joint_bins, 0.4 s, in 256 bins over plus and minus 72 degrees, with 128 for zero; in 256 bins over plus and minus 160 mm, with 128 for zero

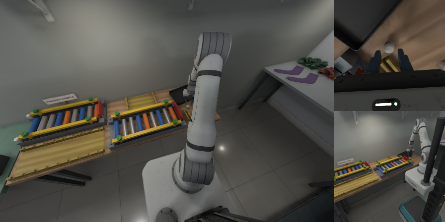R joints 24 40 107 0 33 4, 534 -209 55, 0 0 -100, -46 -89 0, 37. Torso joints 522. Base. Camera -4 129 740, 59 -17 -79, -28 -96 0

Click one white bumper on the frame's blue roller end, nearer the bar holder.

128 130 128 128 126 128 85 128 128 128 128
